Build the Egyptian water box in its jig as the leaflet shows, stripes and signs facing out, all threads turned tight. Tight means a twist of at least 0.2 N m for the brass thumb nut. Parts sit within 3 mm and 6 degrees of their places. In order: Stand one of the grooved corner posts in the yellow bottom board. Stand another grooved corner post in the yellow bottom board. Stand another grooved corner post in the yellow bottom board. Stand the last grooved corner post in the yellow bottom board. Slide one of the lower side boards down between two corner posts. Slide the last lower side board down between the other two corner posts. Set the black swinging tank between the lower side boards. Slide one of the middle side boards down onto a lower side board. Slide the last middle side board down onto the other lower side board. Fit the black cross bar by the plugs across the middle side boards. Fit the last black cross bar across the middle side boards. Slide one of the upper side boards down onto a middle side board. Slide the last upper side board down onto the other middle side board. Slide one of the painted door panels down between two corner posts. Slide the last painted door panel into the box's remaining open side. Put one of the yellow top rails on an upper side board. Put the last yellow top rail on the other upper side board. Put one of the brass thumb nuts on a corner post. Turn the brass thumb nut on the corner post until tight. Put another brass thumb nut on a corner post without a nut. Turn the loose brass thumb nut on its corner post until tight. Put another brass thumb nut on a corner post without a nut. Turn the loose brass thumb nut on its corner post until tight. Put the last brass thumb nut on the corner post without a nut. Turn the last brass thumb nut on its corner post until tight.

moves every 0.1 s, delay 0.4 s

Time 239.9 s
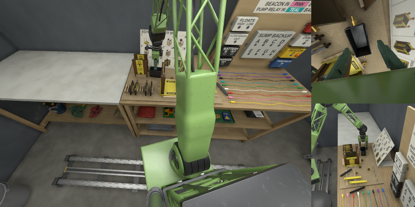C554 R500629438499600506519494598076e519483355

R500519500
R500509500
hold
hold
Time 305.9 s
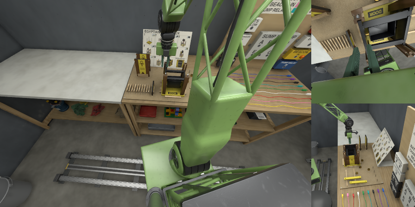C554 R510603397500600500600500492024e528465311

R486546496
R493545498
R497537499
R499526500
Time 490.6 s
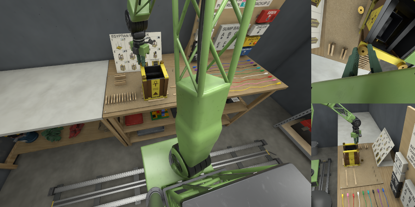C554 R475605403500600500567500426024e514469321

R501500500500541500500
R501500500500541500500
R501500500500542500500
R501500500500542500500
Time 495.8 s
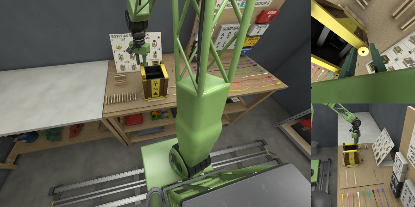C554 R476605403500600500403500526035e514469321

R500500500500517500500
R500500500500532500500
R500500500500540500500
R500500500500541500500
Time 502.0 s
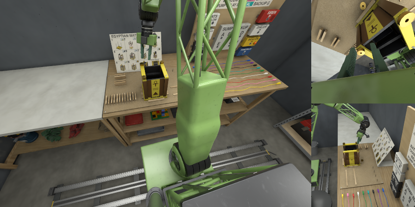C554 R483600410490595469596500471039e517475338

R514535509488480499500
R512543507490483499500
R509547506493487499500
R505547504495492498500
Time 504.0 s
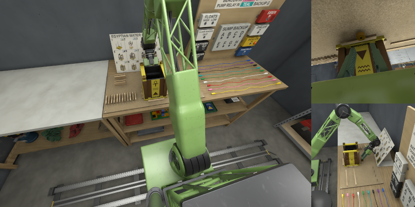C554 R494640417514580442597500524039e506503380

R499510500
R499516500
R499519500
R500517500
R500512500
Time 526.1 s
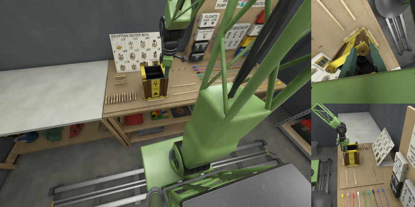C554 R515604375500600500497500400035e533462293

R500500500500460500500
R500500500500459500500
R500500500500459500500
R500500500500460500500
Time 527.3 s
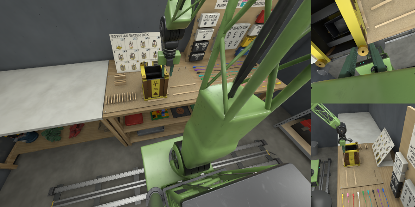C554 R515604376500600500597500522035e533462293

R500500499500460500500
R500500500500459500500
R500500500500459500500
R500500500501460500500
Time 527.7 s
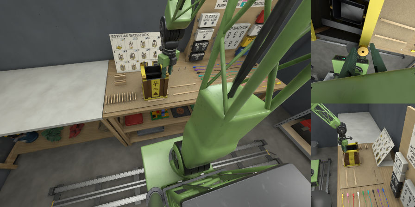C554 R515604376499600500567500574035e533462293

R500500500501460500500
R500500500500460500500
R500500500500460499500
R500500500500459500500
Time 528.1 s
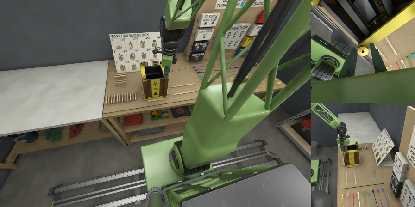C554 R515604375500600500513500599035e533462293

R500500500500459500500
R500500500500460500500
R500500499500460500500
R500500500500461500500
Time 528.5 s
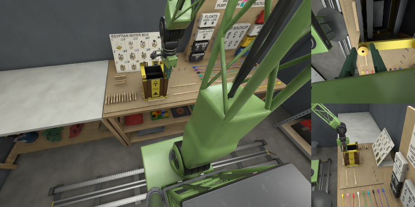C554 R515604375500600500453500588035e533462293

R500500501500469500500
R500500500500479500479
hold
R500501500500501500500
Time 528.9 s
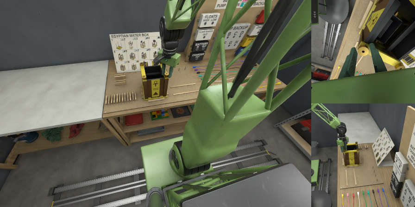C554 R515604375500600500412500547035e533462293

R500501500500517500500
R500500500500532500500
R500500500500540500500
R500500500500541500500
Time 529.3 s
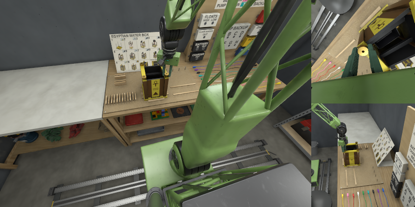C554 R515605375500600500405500531025e533462293

R500500500500541500500
R500500500500540500500
R500500500500540500500
R500500500500541500500
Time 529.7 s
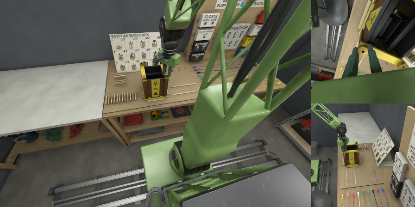C554 R515605375500600500434500575024e533462293

R500500500500541500500
R500500500500540500500
R500500500500540500500
R500500500500541500500
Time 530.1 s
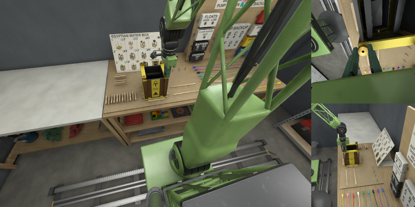C554 R515605375500600500489500599024e533462293

R500500500500541500500
R500500500500540500500
R500500500500540500500
R500500500500540500500
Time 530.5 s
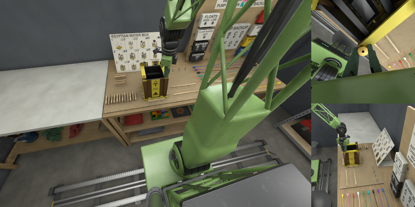C554 R515605375500600500541500591024e533462293

R500500500500541500500
R500500500500541500500
R500500500500540500500
R500500500500540500500
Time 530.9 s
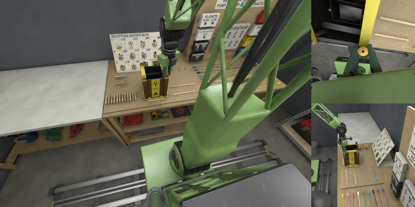C554 R515605375500600500589500545024e533462293

R500500500500541500500
R500500500500541500500
R500500500500540500500
R500500500500540500500
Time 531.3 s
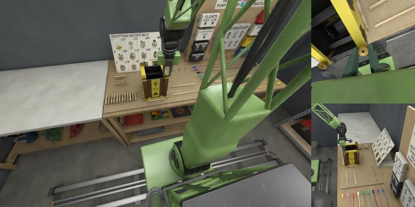C554 R515605375500600500599500485024e533462293

R500500500500541500500
R500500500500541500500
R500500500500540500500
R500500500500540500500
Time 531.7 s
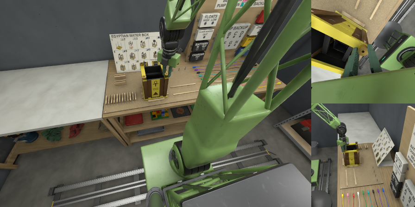C554 R515605375500600500573500431024e533462293

R500500500500541500500
R500500500500541500500
R500500500500540500500
R500500500500540500500
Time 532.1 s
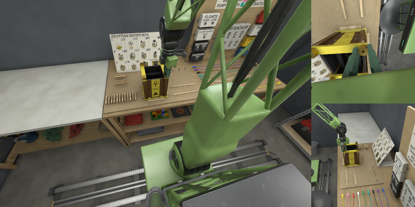C554 R515605375500600500520500402024e533462293

R500500500500540500500
R500500500500541500500
R500500500500540500500
R500500500500532500500
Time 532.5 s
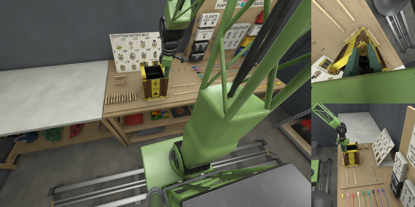C554 R515605375500600500460500408024e533462293

R500499500500522500500
R500499500500512500500
hold
hold
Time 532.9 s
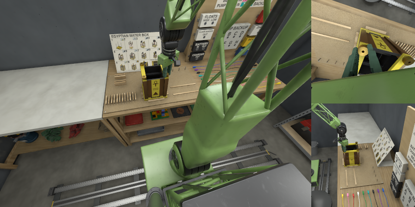C554 R515605375500600500418500443024e533462294

R500499500500498500511
R500499500500494500500
R500500500500481500500
R500501500500467500500
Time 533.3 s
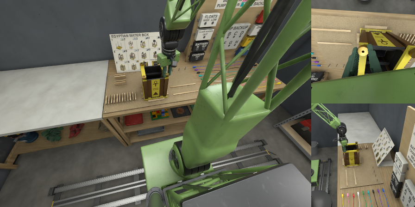C554 R515605375500600500412500453024e533462294

R500500500500461500500
R500500500500459500500
R500500500500459500500
R500500500500460500500
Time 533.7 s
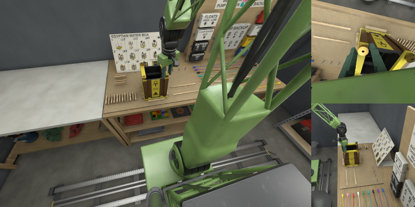C554 R515605375500600500428500430035e533462294

R500500500500460500500
R500500500500460500500
R500500500500460500500
R500500500500459500500
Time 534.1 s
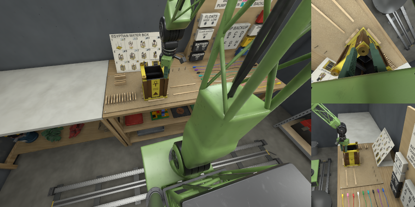C554 R515605375500600500481500402035e533462293

R500500500500459500500
R500500500500460500500
R500500500500460500500
R500500500500460500500
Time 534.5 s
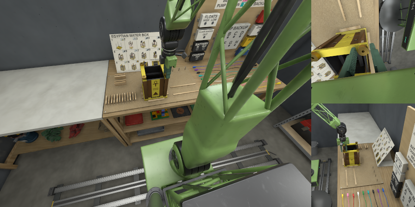C554 R515605376500600500541500409035e533462293

R500500500500460500500
R500500500500459500500
R500500500500459500500
R500500500500460500500
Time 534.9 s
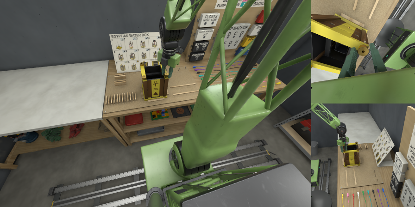C554 R515605376500600500582500442035e533462293

R500500500500460500500
R500500500500460500500
R500500500500460500500
R500500500500459500500
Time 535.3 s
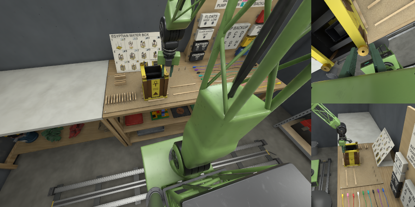C554 R515605375500600500600500507035e533462293

R500500500500459499500
R500499499500460500500
R500500500500460500500
R500500500500460500500
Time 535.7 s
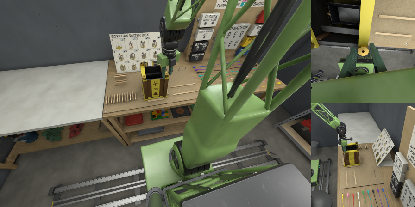C554 R515605375499600500578500563035e533462293

R500500500500460500500
R500500500500459500500
R500500500500459500500
R500500500500460500500
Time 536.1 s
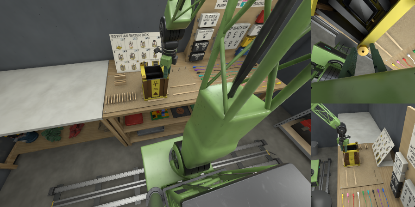C554 R515605375500600500528500596035e533462293

R500500500500460500500
R500500500500460500500
R500500500500460500500
R500500500500460500500
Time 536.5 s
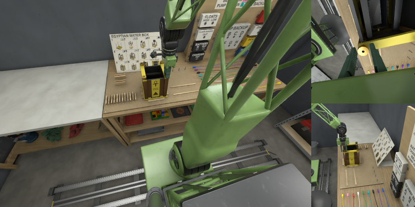C554 R515605375500600500468500595035e533462293

R500500500500460500500
R500500500500468500500
R500500500500479500479
R500501500
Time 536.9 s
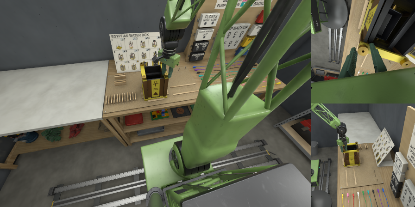C554 R515605375500600500420500560035e533462294

R500501500500502500500
R500501500500518500500
R500501500500532500500
R500501500500539500500
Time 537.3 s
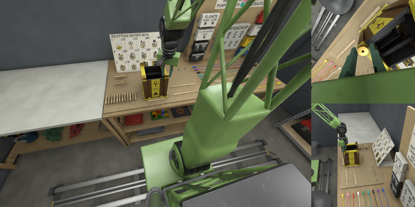C554 R515605375500600500404500529025e533462294

R500501500500541500500
R500501500500541500500
R500501500500541500500
R500501500500541500500
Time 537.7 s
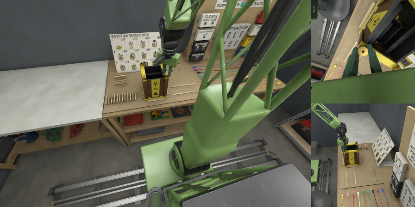C554 R515605375500600500423500564024e533462294

R500500500500541500500
R500500500500541500500
R500500500500540500500
R500500500500540500500
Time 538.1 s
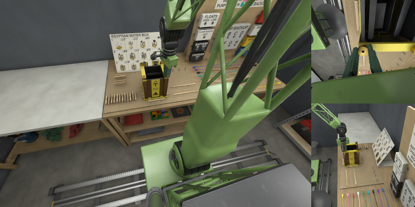C554 R515605375500600500474500597024e533462294

R500500500500541500500
R500500500500541500500
R500500500500540500500
R500500500500540500500
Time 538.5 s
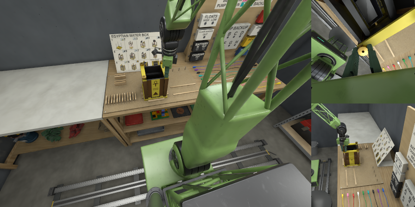C554 R515605375500600500534500594024e533462294

R500500500500540500500
R500500500500540500500
R500500500500541500500
R500500500500541500500
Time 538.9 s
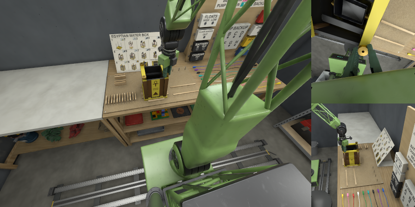C554 R515605375500600500582500557024e533462293

R500500500500540500500
R500500500500540500500
R500500500500541500500
R500500500500541500500
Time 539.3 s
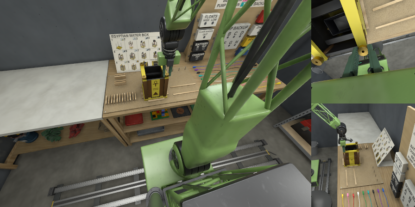C554 R515605375500600500600500500024e533462293

R500500500500540500500
R500500500500540500500
R500500500500540500500
R500500500500541500500
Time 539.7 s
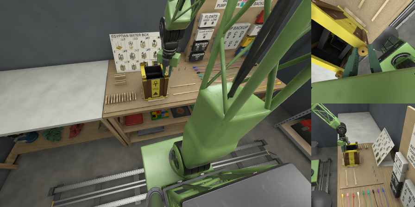C554 R515605375500600500582500443024e533462293

R500500500500541500500
R500500500500540500500
R500500500500540500500
R500500500500540500500
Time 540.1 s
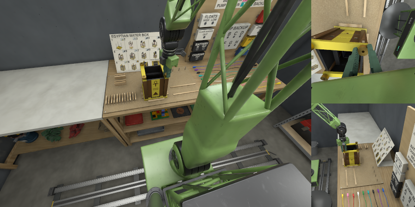C554 R515605375500600500535500406024e533462293

R500500500500541500500
R500500500500541500500
R500500500500540500500
R500500500500539500500
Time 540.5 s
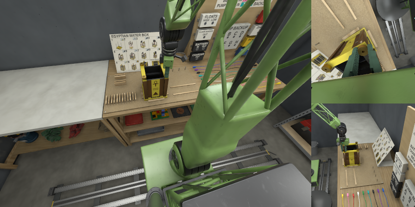C554 R515605375500600500475500403024e533462294

R500500500500532500500
R500500500500522500500
R500500500500512500500
hold
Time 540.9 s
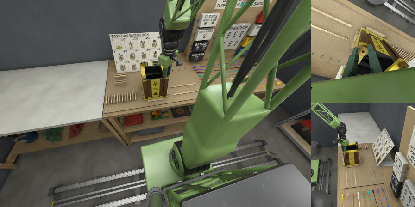C554 R515605375500600500424500435024e533462294

hold
hold
hold
hold
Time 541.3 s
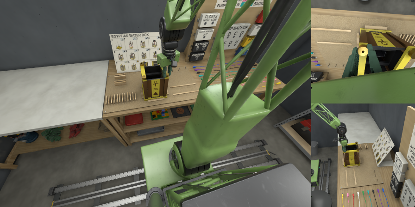C554 R515605375500600500412500452024e533462294

R500501500
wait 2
R500501500500499500511
R500501500500494500500
R500501500500481500500
R500500500500467500500
R500500500500461500500
R500500500500459500500
R500500500500459500500
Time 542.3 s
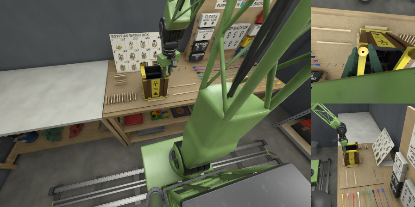C554 R515605375500600500416500446035e533462294

R500500500500460500500
R500500500500460500500
R500500500500460500500
R500500500500460500500
